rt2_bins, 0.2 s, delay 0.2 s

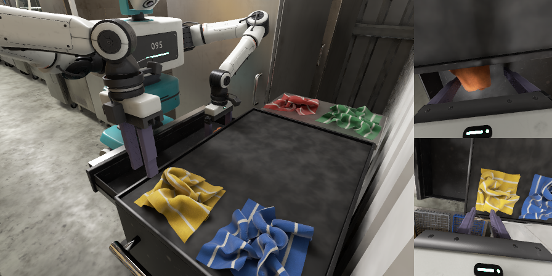R 428 -312 1063, 8 -1 -100, 100 1 8, 42. L 316 139 868, 1 1 -100, 0 -100 -1, 122. Base. Camera 780 -538 1382, -52 67 -53, 79 61 0

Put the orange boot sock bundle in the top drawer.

0 128 128 128 128 128 128 171 127 128 154 129 128 128 19 128 128 128
